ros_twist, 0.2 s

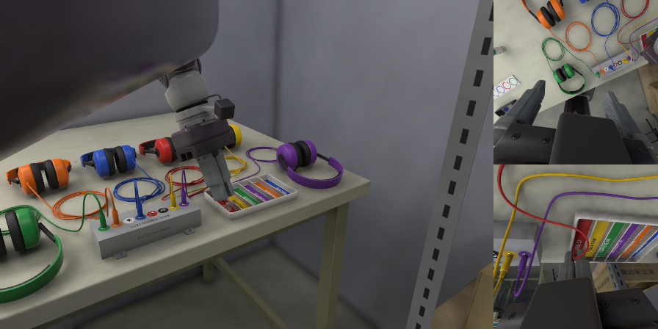R 496 -146 38, -22 -34 -91, 84 -54 0, 7. L 423 112 293, 0 0 -100, 0 -100 0, 94. Camera -59 -245 328, 92 9 -39, 10 -100 0

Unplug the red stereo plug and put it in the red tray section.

right_twist: {linear: {x: -0.001, y: -0.003, z: -0.014}, angular: {x: 0.00, y: 0.00, z: 0.00}}
right_gripper: {position: 0.036}
left_twist: {linear: {x: 0.000, y: 0.000, z: 0.000}, angular: {x: 0.00, y: 0.00, z: 0.00}}
left_gripper: {position: 0.094}
